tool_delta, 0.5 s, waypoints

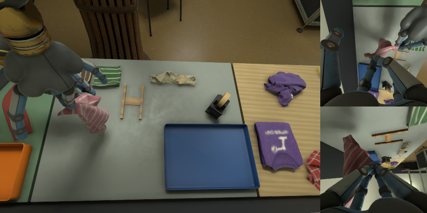R -231 595 283, 73 67 -17, 63 -54 56, 0, tips 0 -7 182, 10 2 184, 0 12 184, -12 0 184. L -208 417 170, -6 98 -19, -76 8 64, 0, tips 0 11 182, 116 0 177, -4 -2 180, -115 0 177. Base. Camera 800, 6 93 37, 100 -7 0

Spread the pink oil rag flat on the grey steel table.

R505529488521496518500t500531480i454498468m499453467r545501468 L502492502501498492500t500468479i500500500m504540472r500500500 B500500500
